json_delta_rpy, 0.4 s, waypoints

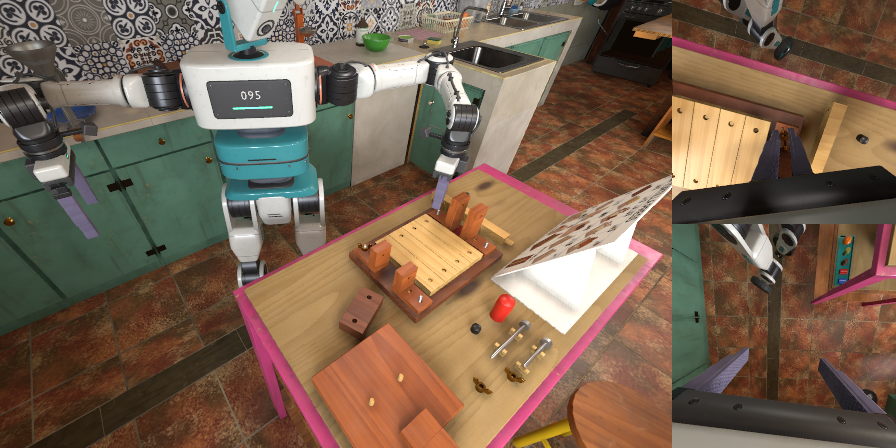R 340 -390 174, 0 0 -100, 92 40 0, 128. L 275 505 91, 0 0 -100, -81 59 0, 16. Base. Camera 970 121 678, -73 9 -68, 11 99 1

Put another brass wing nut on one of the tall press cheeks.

{"left": {"position": {"x": 3.9, "y": 7.0, "z": -1.6}, "grip": 0.00}, "base": {"forward": -0.1, "left": 0.0, "turn_left": 0.0}}
